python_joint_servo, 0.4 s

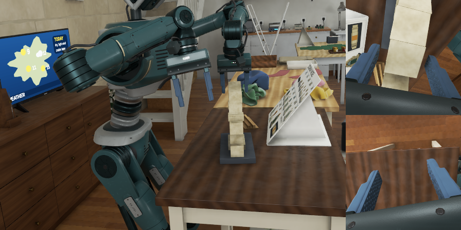R joints 117 89 -92 138 -87 107 -50, 304 -365 289, 19 -19 -96, -98 -14 -17, 66. L joints 108 9 -99 101 108 -94 7, 361 10 237, -3 24 -97, -99 -13 0, 66. Torso joints 415. Base. Camera 522 -1350 522, -27 93 -26, 96 26 -7
right.servo_j([2.047, 1.559, -1.613, 2.411, -1.518, 1.869, -0.878])
right.gripper.move(0.066)
left.servo_j([1.884, 0.152, -1.734, 1.763, 1.886, -1.647, 0.124])
left.gripper.move(0.066)
torso.move(0.415)
base.move(0.000, 0.000, 0.000)

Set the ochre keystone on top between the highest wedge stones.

right.servo_j([2.052, 1.552, -1.609, 2.408, -1.511, 1.875, -0.874])
left.servo_j([1.975, 0.259, -1.672, 1.768, 1.972, -1.703, 0.096])
left.gripper.move(0.074)
torso.move(0.413)
